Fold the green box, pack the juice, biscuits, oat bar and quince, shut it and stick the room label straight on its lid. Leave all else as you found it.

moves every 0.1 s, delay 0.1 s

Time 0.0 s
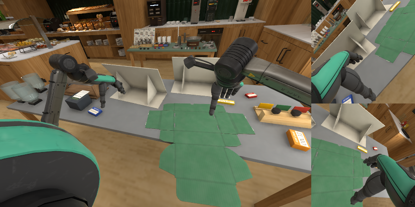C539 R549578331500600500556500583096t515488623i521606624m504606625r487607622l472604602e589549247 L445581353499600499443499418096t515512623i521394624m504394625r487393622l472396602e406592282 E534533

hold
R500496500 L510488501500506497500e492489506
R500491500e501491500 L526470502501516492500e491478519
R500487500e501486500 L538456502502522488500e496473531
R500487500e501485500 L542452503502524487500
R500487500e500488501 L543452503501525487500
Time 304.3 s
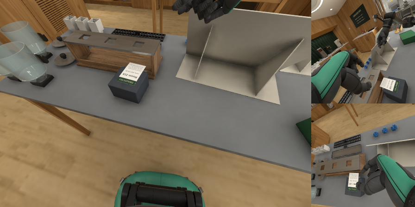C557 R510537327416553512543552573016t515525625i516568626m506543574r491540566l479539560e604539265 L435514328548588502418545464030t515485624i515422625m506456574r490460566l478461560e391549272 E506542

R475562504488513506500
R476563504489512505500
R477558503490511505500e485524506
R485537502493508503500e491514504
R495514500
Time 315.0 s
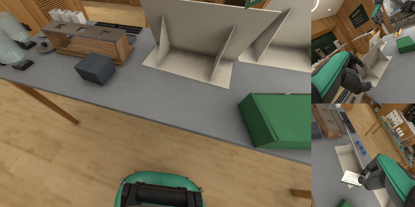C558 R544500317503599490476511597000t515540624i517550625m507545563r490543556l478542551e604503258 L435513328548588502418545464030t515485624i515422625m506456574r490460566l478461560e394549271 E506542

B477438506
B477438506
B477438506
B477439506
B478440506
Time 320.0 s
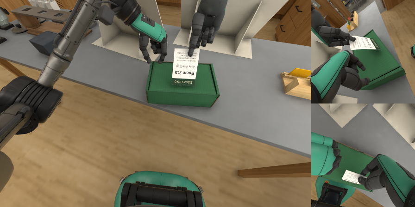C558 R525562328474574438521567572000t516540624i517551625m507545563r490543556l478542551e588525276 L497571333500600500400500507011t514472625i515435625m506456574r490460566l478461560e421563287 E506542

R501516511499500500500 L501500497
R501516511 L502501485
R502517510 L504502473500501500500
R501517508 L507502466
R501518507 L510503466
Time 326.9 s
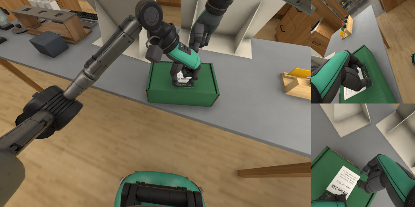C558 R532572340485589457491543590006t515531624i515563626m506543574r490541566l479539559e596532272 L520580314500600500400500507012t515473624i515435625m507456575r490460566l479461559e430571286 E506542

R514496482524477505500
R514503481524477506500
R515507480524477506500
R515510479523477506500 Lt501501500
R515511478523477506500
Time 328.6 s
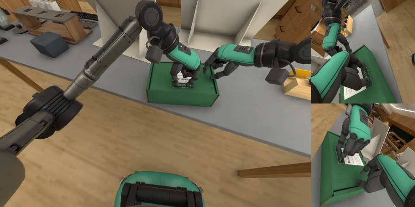C557 R545580325477595521428469562005t515533624i515563626m506543574r490541566l479539559e623542233 L520580314500600500400500507011t515472625i515435625m507456575r490460566l479461559e431571286 E506542

Rt501497501 Lt502500500
R500508501
Rt501496501
Rt500495501
hold
Rt500494502 Lt503499500
R499509502t501493502
L500505501
Rt500493502 L501505507i500501500
Rt500492502 L501505515
L502505521
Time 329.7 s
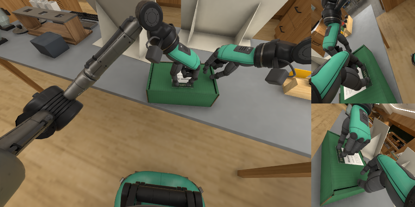C557 R546580325477595521428469562004t515534624i515563626m506543574r490541566l479539559e623542233 L520580315500600500400500508011t518472625i515435625m507456575r490460566l479461559e432570287 E506542

L502504523t498499499
Rt500491502 L502504523t497501499
L502504523t496501500i499499500
Rt500490502 L502504523t496501500i499498500
L502504523t498501501
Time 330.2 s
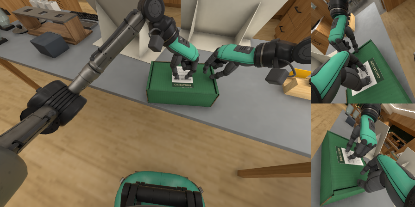C557 R545580325477595521428469562004t515533624i515563626m506543574r490541566l479539559e623542233 L521580325500600499400500508009t517471624i515437625m507456575r490460566l479461559e436567289 E506542

Rt500490501 L502504524i500497501
L502504524t498501501
Rt500489502 L502505523t497502500
Rt500489502 L502505523i499498500
L501505517t497502500
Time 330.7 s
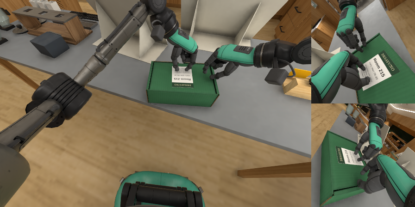C557 R545580325477595521428469562005t515533624i515563626m506543574r490541566l479539559e623542233 L523581335500600499400500508010t516471625i516435626m507456575r490460566l479461559e440564291 E506542

L500504510
hold
hold
R505492500498498500500t500486503i500502500 L493481501500500499500t498503500i499497500
R510474499497495501500t500480502i500507500 L484459500498499498500t498510500i499491500
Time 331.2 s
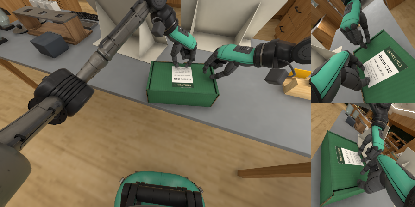C557 R545580325477595521428469562005t515532624i515563626m506543574r490541566l479539559e623542233 L523581339500600500400500508011t515471624i515434625m507456575r490460566l479461559e442562292 E506542

R516459499497493501500t500478500i500512500 L468449498497499495500t500511500i500491500
R521457497496491501500t500493499 L454458494495498494500t501507500
R526461496495488502500t500503499 L445464494493498493500i501498500
R530463497494486503500t500508499 L444466494492498493500t501500500
R533465497493485502500 L445467495492498493500
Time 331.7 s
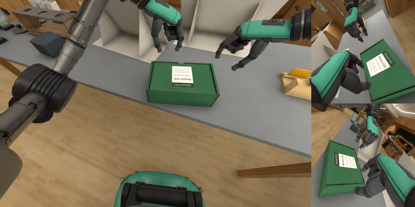C557 R554563323473596512421471554031t515513625i516574626m506543574r490541566l479539559e624539233 L506560337508599494401509505026t514482624i515425625m507456575r490460566l479461559e431559292 E506542

R533465497492484502500 L445467494493498493500
R533465496492484502500e492492524 L444467494493499493500e468489493
R533464497493485502500e490489526 L444467494493499493500e465483492
R533465497493485502500 L444466495492498493500e463478490
R530467497493485501500 L448468495493498493500e469480490
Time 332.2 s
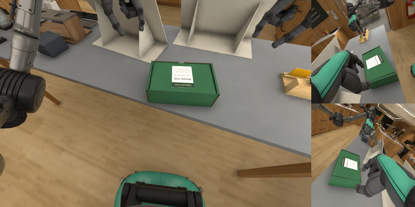C558 R572543320468594492410472533026t515518624i516575626m506543574r490541566l479539559e619535244 L475541333522596482403523500026t515482624i515425625m507456575r490460566l479461559e410552287 E506542

R519479497495490500500 L466480496495499496500e482488493
L487492498
L499499500499500500500
R501501500499500500500
hold
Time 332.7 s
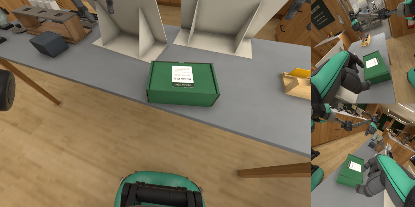C558 R579536319468593483407473524026t515518624i516575626m506543574r490541566l479539559e616532250 L464534332528593477404528497026t515482624i515425625m507456575r490460566l479461559e406549285 E506542

L500501500
hold
hold
hold
L500500499
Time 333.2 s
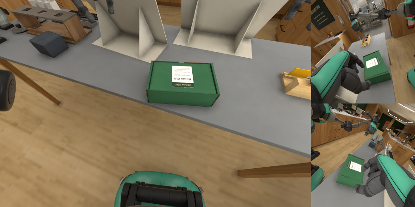C558 R579536319468593483407473524026t515518624i516575626m506543574r490541566l479539559e616532250 L464534332527593477404527497026t515482624i515425625m507456575r490460566l479461559e406549285 E506542

hold
L500500499
hold
hold
hold
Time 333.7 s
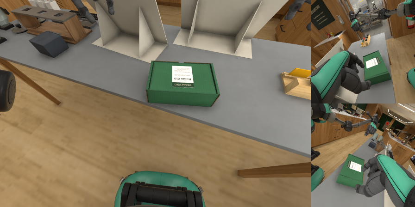C558 R579536319468593483407473524026t515518624i516575626m506543574r490541566l479539559e616532250 L464534331527593477404527497026t515482624i515425625m507456575r490460566l479461559e406549285 E506542

done
